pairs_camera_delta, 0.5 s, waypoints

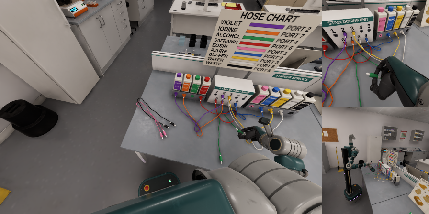R 426 144 626, -44 28 85, 77 -37 52, 2, tips 18 35 106, 19 58 107, 7 45 63, -10 43 56, -22 42 51. Base. Head -15 56. Camera 1514, 0 -56 -83

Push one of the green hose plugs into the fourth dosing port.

position x=+20 y=-55 z=+25 rotation rx=-0.8 ry=+16.4 rz=+29.6 grip=-2 thumb thumb_x=+2 thumb_y=+15 thumb_z=-8 index index_x=+2 index_y=-14 index_z=-9 middle middle_x=+0 middle_y=-1 middle_z=+1 ring ring_x=+0 ring_y=+0 ring_z=-1 little little_x=+1 little_y=-1 little_z=+1 | base forward=+0 left=+0 turn_left=+0.0
